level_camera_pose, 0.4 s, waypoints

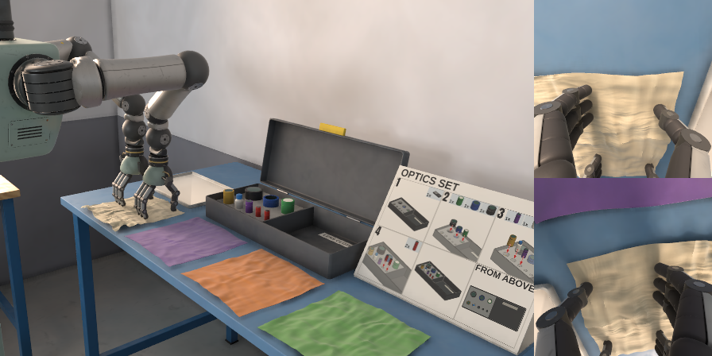R -331 627 1636, -4 100 -2, -80 -5 -60, 89, tips 0 -54 145, 23 52 147, 0 52 147, -23 52 147. L -427 628 1744, -3 100 -3, 80 4 60, 89, tips 0 55 145, 23 -52 147, 0 -53 147, -23 -52 147. Base. Camera 647, 1 30 95, 100 -2 0
R417657659496600498420495440089t500500500i500500500m500500500r500500500 L393657686497600497580504560089t500500500i500500500m500500500r500500500 B500500500

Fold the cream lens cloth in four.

R418656659495600497420494440090t500498500 L393656686496600496580506560090r500499500
